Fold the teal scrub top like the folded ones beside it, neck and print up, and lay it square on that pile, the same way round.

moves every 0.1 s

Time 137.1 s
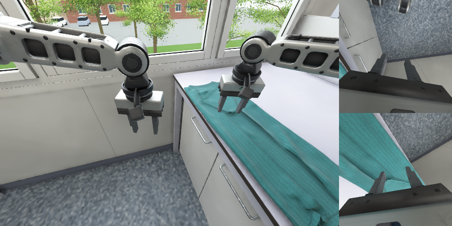C542 R553577341501599511401500511055e601519283 L482577317500600500401500511051e413509301 E506541

B500500420
B500500418
B500500417
B500500417
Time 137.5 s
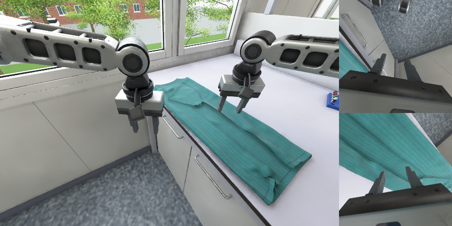C542 R553577341501599511401500511055e601519283 L482577317500600500401500511051e413509301 E506541

B500500418
L500500500500501500500 B500500419
B500500421
L500500500500500500500 B500500425
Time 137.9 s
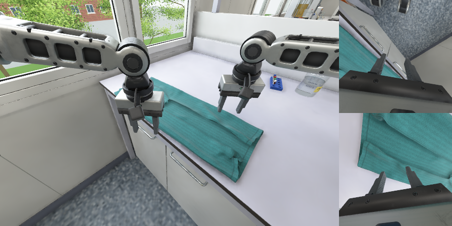C542 R553577341501599511401500511055e603519280 L482577317500600499401500512051e415509303 E506541

B500500430
B500500434
B500500439
B500500446
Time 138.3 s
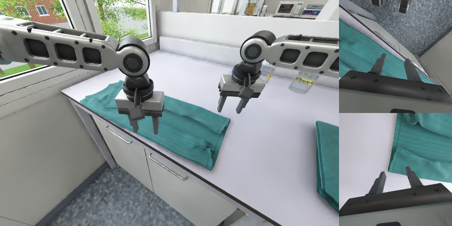C542 R553577341501599511401499511055e601519283 L482577317500600499401500511051e413509301 E506541

L499500500 B500500453
R499500500 B500500461
B500500468
B500500477
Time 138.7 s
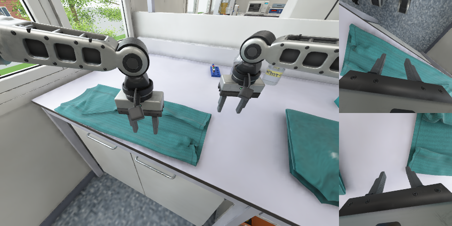C542 R552577341501599511401500511055e601519283 L482577317500600499401500511051e413509301 E506541

B500500485
R499500501 L499500500
hold
R499500500
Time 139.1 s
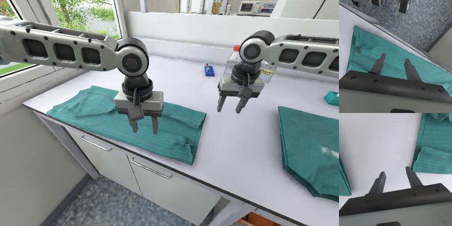C542 R552577341501599510401500511055e601519283 L481577317500600500401500511051e412509301 E506541

hold
hold
hold
R496500503500501500500 L505500499500501500497
R493500506499502500497 L510500499500502500500
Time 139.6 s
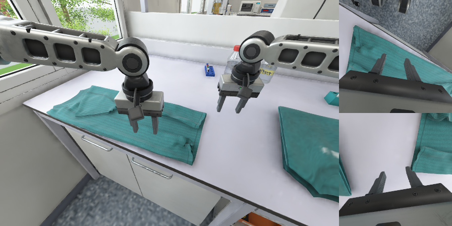C541 R552577342501599511401500511055e601519284 L482577317500600500401500512048e413509301 E506541

R491501508498503500500 L513501499500503500500
R490501509498503500496 L515501498500503500500
R488501510499504500500 L517501497500504500500
R487502511499504501500 L518501498500504500497
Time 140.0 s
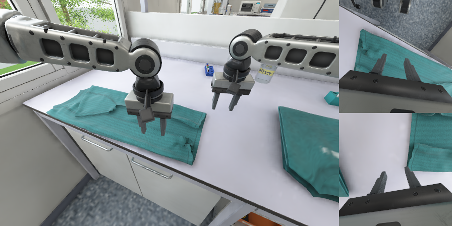C542 R547577346501600508401500516049e595520288 L489577316500600499401500517048e419509304 E506541

R487503511498504501500 L518502498500504500500
R487503511498505500495 L518503497500505500500
R487503511498505500500 L518504496501505500500
R487503510498505500500 L519504495501505499497
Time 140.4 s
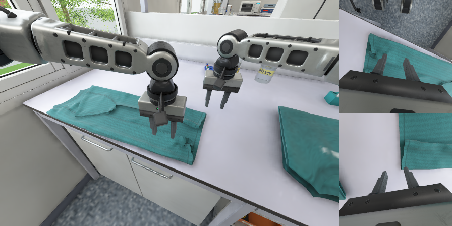C542 R542579350501600505403500523044e587521292 L496579315499600500403499523045e426509306 E506541

R487504509498505500500 L519504496500505499500e518500504
R487505509499505501496 L517505496500505500500
R488506509499504501500 L515506495500504500500
R490507508499504500500 L515508495500504500497
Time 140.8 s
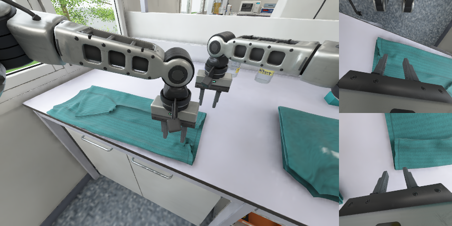C542 R536581354500600502405500530040e579523296 L504581313500600500405500530042e434510308 E506541

R490510506499504500500 L514510496500503500500
R492512506 L512511496500503500500
R493512505500502500500 L510512496500503499500
R493512504500503500497 L509512495
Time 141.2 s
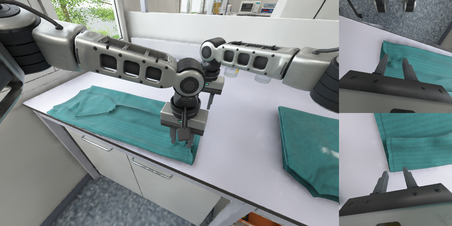C542 R532585357500600501406500534040e574526298 L509586311500600500406500535039e439513309 E506541

R494511503 L507510496500502500500
R496509502499502501500 L506509497
R498505501 L504505498500501500500
R499502501500500500500
